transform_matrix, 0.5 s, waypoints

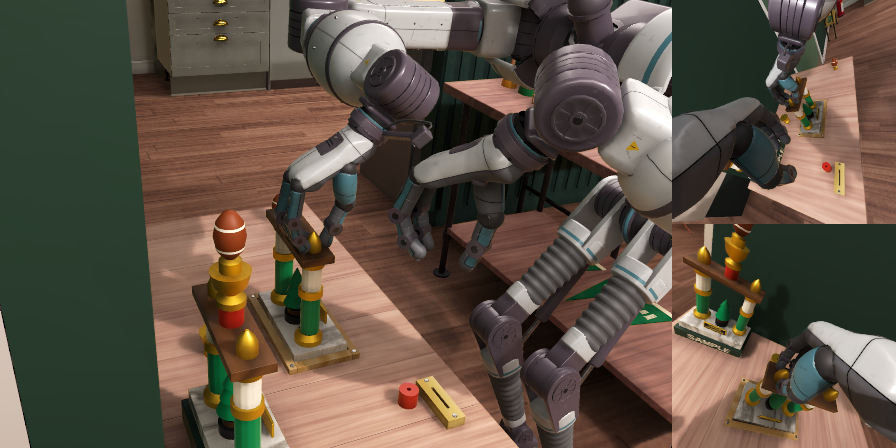R 732 147 212, 1 0 -100, 98 -18 1, 11, tips 21 46 152, 35 80 154, 8 75 153. L 656 362 295, -1 0 -100, -57 82 0, 39, tips 22 -28 153, 33 -87 154, 9 -88 154. Base. Camera 1096 944 698, -39 -79 -47, -91 41 6
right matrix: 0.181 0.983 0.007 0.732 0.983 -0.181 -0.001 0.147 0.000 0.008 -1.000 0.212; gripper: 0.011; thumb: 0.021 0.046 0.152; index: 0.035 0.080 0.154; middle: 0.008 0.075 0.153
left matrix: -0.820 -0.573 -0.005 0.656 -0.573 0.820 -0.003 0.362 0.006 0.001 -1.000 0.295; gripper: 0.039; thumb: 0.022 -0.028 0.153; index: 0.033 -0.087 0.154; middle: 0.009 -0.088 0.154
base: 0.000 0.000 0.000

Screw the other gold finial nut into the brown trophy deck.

right matrix: 0.286 0.958 0.002 0.732 0.958 -0.286 -0.004 0.147 -0.004 0.003 -1.000 0.212; gripper: 0.000; thumb: 0.026 0.080 0.137; index: 0.031 0.062 0.148; middle: 0.008 0.060 0.147
left matrix: -0.820 -0.573 -0.005 0.657 -0.573 0.820 -0.003 0.361 0.006 0.000 -1.000 0.295; index: 0.033 -0.087 0.155; middle: 0.009 -0.087 0.154
